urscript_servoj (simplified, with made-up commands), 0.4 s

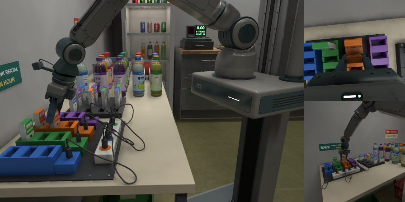R joints 11 55 9 83 -30 25 40, 724 -87 86, 33 -13 -94, -37 -93 0, 45. Torso joints 591. Base. Camera 707 685 357, -38 -87 -30, -92 40 0
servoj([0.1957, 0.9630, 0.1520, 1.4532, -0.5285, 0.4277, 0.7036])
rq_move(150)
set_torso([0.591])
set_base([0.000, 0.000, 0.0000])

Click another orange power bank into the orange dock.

servoj([0.2024, 0.9607, 0.1615, 1.4485, -0.5222, 0.4425, 0.6924])
rq_move(106)
